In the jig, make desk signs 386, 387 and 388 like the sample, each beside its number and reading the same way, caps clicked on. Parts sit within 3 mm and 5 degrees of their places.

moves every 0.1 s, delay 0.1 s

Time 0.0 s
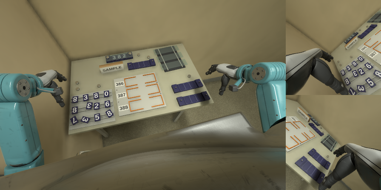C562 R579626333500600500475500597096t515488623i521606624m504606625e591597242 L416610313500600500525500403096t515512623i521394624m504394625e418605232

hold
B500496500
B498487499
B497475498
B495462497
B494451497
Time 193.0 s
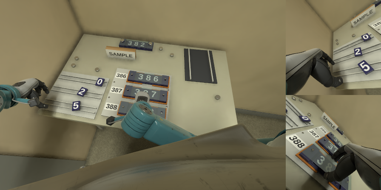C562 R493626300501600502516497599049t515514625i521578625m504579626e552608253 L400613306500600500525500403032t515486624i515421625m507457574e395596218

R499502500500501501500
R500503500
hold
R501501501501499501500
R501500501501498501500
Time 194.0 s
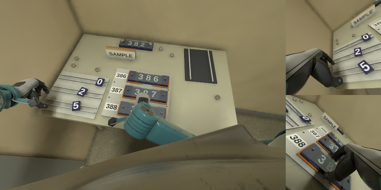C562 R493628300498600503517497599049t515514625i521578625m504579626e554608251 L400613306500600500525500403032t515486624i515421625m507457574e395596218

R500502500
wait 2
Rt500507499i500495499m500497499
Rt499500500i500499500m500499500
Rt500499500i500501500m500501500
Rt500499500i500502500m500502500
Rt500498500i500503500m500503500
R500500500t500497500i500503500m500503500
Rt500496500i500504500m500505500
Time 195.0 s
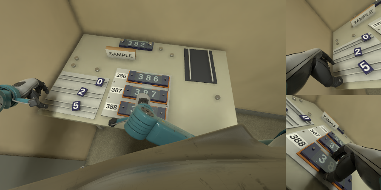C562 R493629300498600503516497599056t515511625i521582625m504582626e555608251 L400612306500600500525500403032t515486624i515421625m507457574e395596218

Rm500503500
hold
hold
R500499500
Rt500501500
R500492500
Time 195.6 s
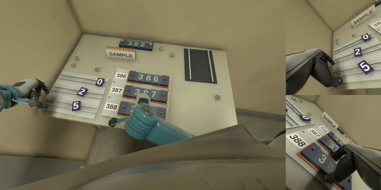C562 R493629300498600503516497599061t515508625i521584625m504585626e555608251 L400612306500600500525500403032t515486624i515421625m507457574e395596218

R500482500e495499511
R502480509e496498519
R507486525e499497523
R512491542e504494529
R515493556e507491536
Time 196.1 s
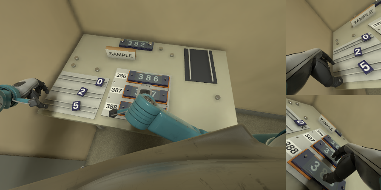C562 R496621310498600503516497599060t515509625i521584625m504585626e554607261 L400612306500600500525500403032t515486624i515421625m507457574e395596218

R517494563500501499500e507489537
R518495565e506488535
R518496565500500500500
R518497565
R518499564
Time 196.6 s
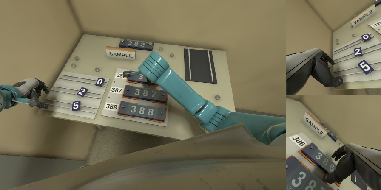C562 R505619344500600502517498599060t515509625i521584625m504585626e557600280 L400613306500600500525500403032t515486624i515421625m507457574e395596218

R518501564
R518502564501501500500
R518503565
R518505565
R518507565500500500500
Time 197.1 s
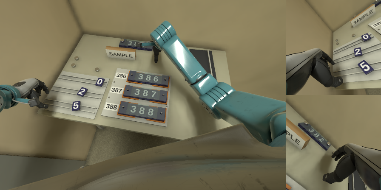C562 R515620378500600502518498598060t515509625i521584625m504585626e554589296 L400613306500600500526500403032t515486624i515421625m507457574e395596218

R516509556
R511511542
R507512525
R503511511502500499500
R500510503
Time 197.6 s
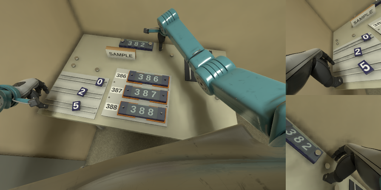C562 R520625397500600501518499598060t515509625i521584625m504585626e548577307 L400613306500600500525500403032t515486624i515421625m507457574e395596218

R500507500
R500504499
hold
hold
hold
R501505504t500504500i500494500m501494500
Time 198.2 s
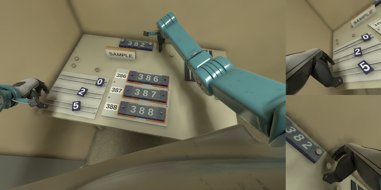C562 R520627397501600502518498598060t515509625i521584625m504585626e548578306 L400613306500600500525500403032t515486624i515421625m507457574e395596218

R502510507t500510500i500489500m501489500
R502511505t500511500i500488500m500488500
R501509501t500510500i500495500m500494500
R500507500t500503500i500495500m500495500
R499507500t500504500
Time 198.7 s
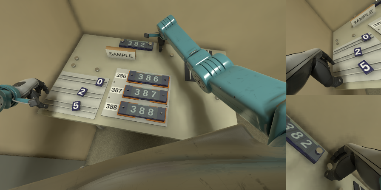C562 R521631399501600502518498598038t515521625i521573625m504573626e546576307 L400613306500600500525500403032t515486624i515421625m507457574e395596218

Rt500502499
R500501500t501507498i500495499m500497499
Rt500502500i500499500m500499500
hold
Rt500499500i500499500m500498500
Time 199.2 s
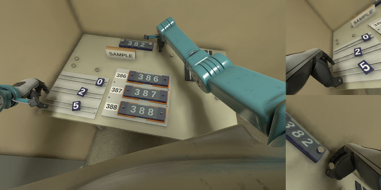C562 R521633399501600502518498598030t515525624i521569625m504569625e546576307 L400613306500600500525500403032t515486624i515421625m507457574e395596218

Rt500506500i500492500m500492500
Rt500512500i500488500m500488500
Rm500493500
Rt500501500m500494500
Rt500503499i500498499m500499499
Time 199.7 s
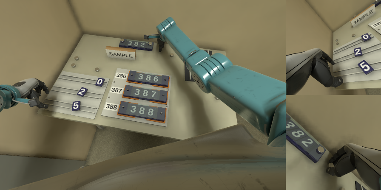C562 R521633399501600502518498598016t515530625i521560626m504561626e546576307 L400613306500600500525500403032t515486624i515421625m507457574e395596218

Rt501506497i500496498m500498498
Rt501508497i500498498
Rt501510498i500495499m500496499
R500498500t500508498m500495499
R500495500
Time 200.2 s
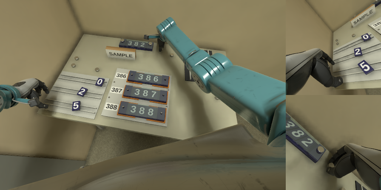C562 R521633399501600502518498598015t515531624i522560626m504561626e546576307 L400613306500600500525500403032t515486624i515421625m507457574e395596218

R500487500
R500481497
R500481486e516512493
R500485472
R501486458
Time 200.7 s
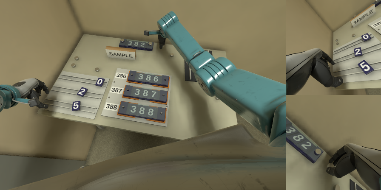C562 R521624393501600503518497598014t515531624i522559626m504561626e552581304 L400613306500600500525500403032t515486624i515421625m507457574e395596218

R501485449
R501486445
R501489444
R501492444
R501494445e517515474
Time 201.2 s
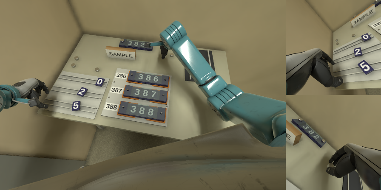C562 R521618365500600503518497598014t515531624i522559626m504560626e564594288 L400613306500600500525500403032t515486624i515421625m507457574e395596218

R501496445e516513474
R501499447e513512473
R500503457e509510476
R500507470e507507482
R500510484
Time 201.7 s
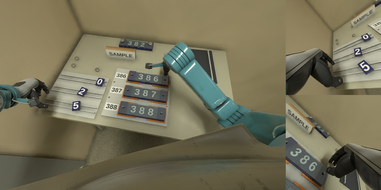C562 R522618341500600503518497598014t515531624i522559626m504561626e571600275 L400612306500600500525500403032t515486624i515421625m507457574e395596218

R500510495
R500507500
R500504500
R500502500
hold
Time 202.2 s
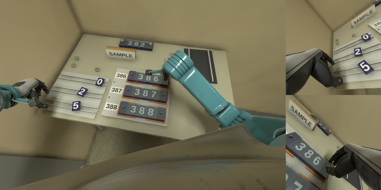C562 R522621340500600502518498598014t515531624i522559626m504561626e571601273 L400612306500600500525500403032t515486624i515421625m507457574e395596218

hold
hold
R500504501
R499508502
R499509501
R500507500
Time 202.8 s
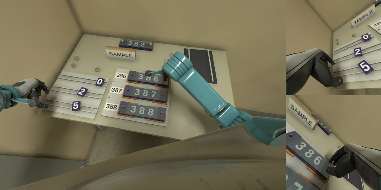C562 R521623340500600502518498598014t515531624i522559626m504561626e571601272 L400612306500600500525500403032t515486624i515421625m507457574e395596218

R500504501
hold
R500501500
R501501499
R500501499
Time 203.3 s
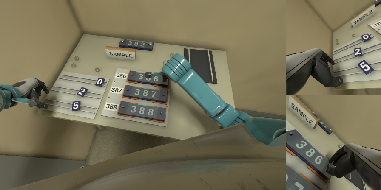C562 R522625340500600502518498598014t515530624i522559626m504560626e571601271 L400612306500600500525500403032t515486624i515421625m507457574e395596218

R499500500
hold
R500501501
hold
hold
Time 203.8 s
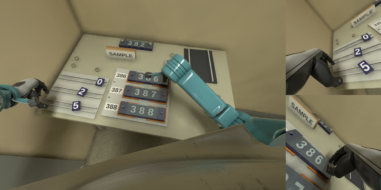C562 R521625340500600502518498598014t515530624i522559626m504560626e571601272 L400612306500600500525500403032t515486624i515421625m507457574e395596218

R500500500
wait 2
Rt500504499i499497499m500498499
Rt500499500i500499500m500499500
Ri500501500m500501500
Rt500499500i500502500m500502500
Rt500499500i500503500m500503500
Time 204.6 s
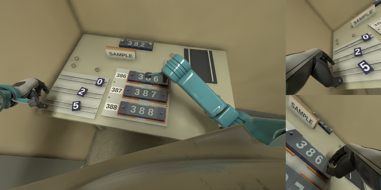C562 R521625340500600502518498598017t515528624i522560626m504561626e571601271 L400612306500600500525500403032t515486624i515421625m507457574e395596218

Rt500497500i500503500m500503500
Rt500493500i500509500m500508500
Rt500495500
Rt500498500m500504500
Rt500501500
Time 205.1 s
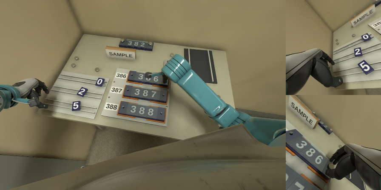C562 R521625340500600502518498598031t515523624i521569626m504569626e571601271 L400612306500600500525500403032t515486624i515421625m507457574e395596218

R500497500m500500499
R500492499i500500499
R502490506499500500500
R506494517498500500500
R506500520
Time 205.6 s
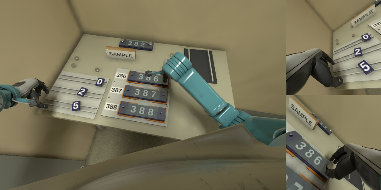C562 R522622342500600501518499598031t515524624i521570625m504570625e571600275 L400612306500600500525500403032t515486624i515421625m507457574e395596218

R503504511499500500500
R501506503
R501507500
R501509500
R501510500
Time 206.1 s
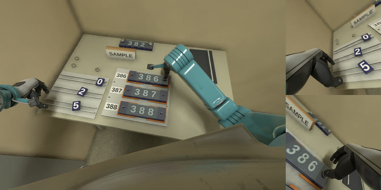C562 R523623346500600500518500598032t515523625i521570625m504570625e570600276 L400612306500600500525500403032t515486624i515421625m507457574e395596218

Rt500503499
Rt501503500
R501507499t501504500
R501503499
R501500500t501504500
R501497500
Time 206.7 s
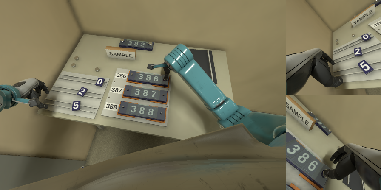C562 R523623346500600499518501598031t515523624i521570625m504570625e570600276 L400612306500600500525500403032t515486624i515421625m507457574e395596218

R499497494
R495498482t500499500
R494503479
R497509488
R499511497
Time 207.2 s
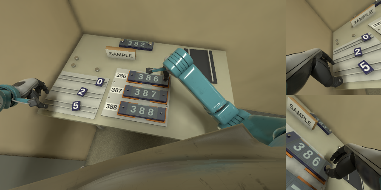C562 R522623340500600500518500598030t515525624i521570625m504570625e571601272 L400612306500600500525500403032t515486624i515421625m507457574e395596218

R500508500e503499499
R500504500
hold
hold
hold
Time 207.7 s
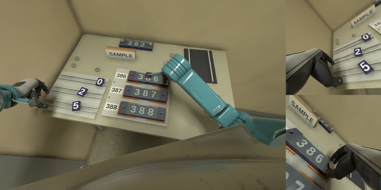C562 R522626340500600500518500598030t515525624i521570625m504570625e571601272 L400613306500600500525500403032t515486624i515421625m507457574e395596218

Rt500505500i500496500m500495500
Rt500511500i500490500m500489500
Rt500511500i500490500m500488500
Rt500502500i500497500m501500500
Rt500503498i499501499m501501499
Rt500505497i499501499
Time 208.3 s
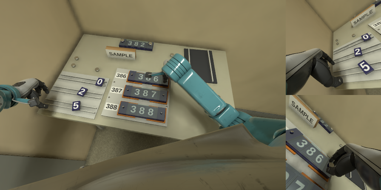C562 R522626340500600500518500598018t515531625i521563625m504563625e571601272 L400613306500600500525500403032t515486624i515421625m507457574e395596218

R500499500t500506498i500498499m500497499
R500498501t500504500i500498500
R500497501
R500497500
Rt500505499m500499500
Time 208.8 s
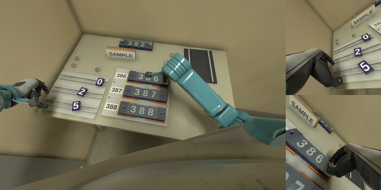C562 R522625340500600500518500598016t515531625i521563625m504562625e571601272 L400613306500600500525500403032t515486624i515421625m507457574e395596218

hold
hold
hold
R500501500
R500503500
hold
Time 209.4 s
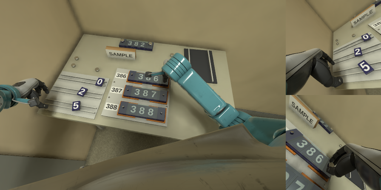C562 R522626340500600500518500598016t515531625i521563625m504563626e571601272 L400613306500600500525500403032t515486624i515421625m507457574e395596218

hold
R500501501
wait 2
Rt500503499
R500500500t500501500i500499500m500499500
Rt500499500i500501500m500501500
Rt500499500i500502500m500502500
Rt500498500i500503500m500503500
Rt500498500i500503500m500503500
Rt500494500i500506500m500506500
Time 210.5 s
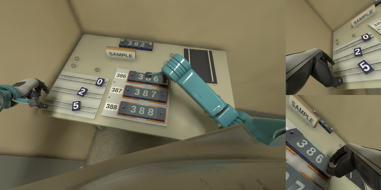C562 R522626340500600500518500598021t515529625i521565625m504565626e571601272 L400613306500600500525500403032t515486624i515421625m507457574e395596218

Rt500494500
Rt500494500m500503500
Rt500498500
hold
R500499500
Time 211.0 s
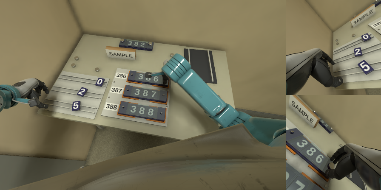C562 R522626340500600500518500598032t515523625i521570625m504570626e571601272 L400613306500600500525500403032t515486624i515421625m507457574e395596218

R500496500
R500487500
R501480503
R504484514
R508492527
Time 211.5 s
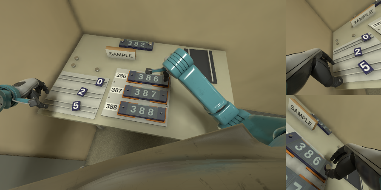C562 R522620342500600500518500598032t515523625i521570625m504570626e570600275 L400613306500600500525500403032t515486624i515421625m507457574e395596218

R512497539
R515498548501500500500
R516500551
R516503551
R516506551502500500500e498483525
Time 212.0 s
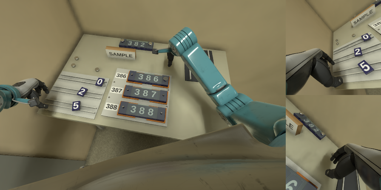C562 R530619366501600500518500598032t515523625i521570625m504570626e569594287 L400613306500600500526500403032t515486624i515421625m507457574e395596218

R515509550
R513511540
R508512527
R504512514
R501510505
